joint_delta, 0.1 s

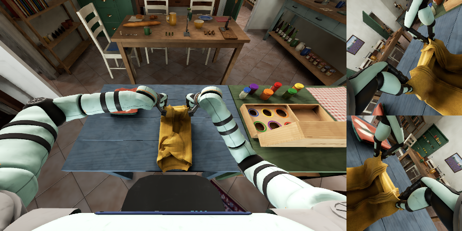R joints 31 15 -21 110 47 -101 43, 512 -79 913, 10 -1 -100, 91 41 8, 0, tips 13 31 105, 18 42 106, 4 43 106. L joints 67 44 -72 108 55 -74 82, 513 58 912, 9 0 -100, -90 42 -8, 0, tips 13 -32 105, 18 -45 106, 4 -44 106. Torso joints 277. Base. Head 0 50. Camera 126 10 1394, 56 -1 -83, 0 -100 1

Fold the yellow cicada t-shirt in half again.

R490493506552526436529500t505540476i497475485m500484491 L515520497554521464537499t504460476i496528484m500515491 B500500500 E500500
